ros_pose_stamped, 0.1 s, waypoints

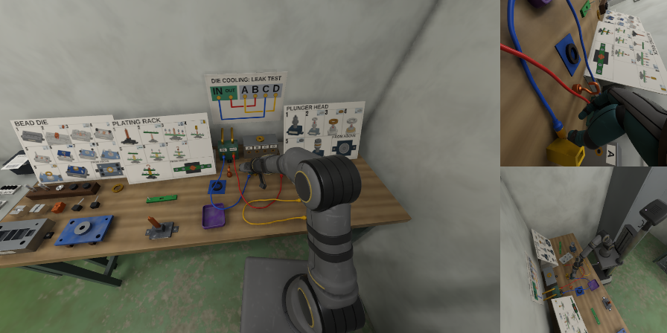R 539 204 56, 48 -12 -87, 23 97 0, 13, tips 13 21 105, 13 57 105, 5 36 62. Base. Head 3 47. Camera 19 164 661, 68 4 -74, 6 -100 0
pose: {position: {x: 0.5389, y: 0.2037, z: 0.0565}, orientation: {x: 0.112, y: 0.960, z: -0.030, w: 0.256}}
gripper: {position: 0.0128}
thumb: {thumb_x: 0.0130, thumb_y: 0.0214, thumb_z: 0.1045}
index: {index_x: 0.0131, index_y: 0.0574, index_z: 0.1050}
middle: {middle_x: 0.0048, middle_y: 0.0362, middle_z: 0.0622}
base: {forward: 0.0000, left: 0.0000, turn_left: 0.000}
head: {pan: 0.060, tilt: 0.827}

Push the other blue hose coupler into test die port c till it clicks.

pose: {position: {x: 0.5391, y: 0.2029, z: 0.0416}, orientation: {x: 0.112, y: 0.960, z: -0.030, w: 0.256}}
gripper: {position: 0.0131}
thumb: {thumb_x: 0.0128, thumb_y: 0.0217, thumb_z: 0.1044}
index: {index_x: 0.0125, index_y: 0.0569, index_z: 0.1051}
middle: {middle_x: 0.0047, middle_y: 0.0362, middle_z: 0.0623}
base: {forward: -0.0003, left: 0.0004, turn_left: 0.000}
head: {pan: 0.044, tilt: 0.825}
